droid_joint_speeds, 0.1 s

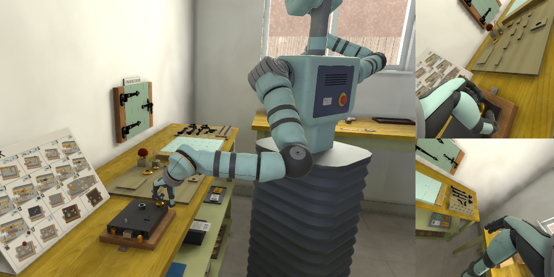R joints -13 98 42 114 122 -94 55, 364 -425 415, 0 0 -100, 100 0 0, 81, tips 13 -10 103, 18 89 104, 3 90 105. L joints -46 20 47 111 86 -67 -16, 93 565 38, 3 1 -100, -96 -26 -4, 15, tips 14 -19 91, 14 -57 91, 5 -36 62. Torso joints 390. Base. Camera -632 953 478, 77 -59 -27, -60 -80 2

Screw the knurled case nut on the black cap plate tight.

[0.00, -0.02, 0.01, 0.00, 0.00, -0.02, 0.00, 0.00, 0.000, 0.000, 0.000, 0.000, 0.000, 0.000, 0.000, 0.000, 0.000, -0.01, -0.01, 0.00, 0.01, 0.00, 0.00, 0.00, 0.81, 0.000, 0.000, 0.000, 0.000, -0.012, 0.006, 0.000, 0.000, 0.000, 0.000, 0.000, 0.000, 0.00]
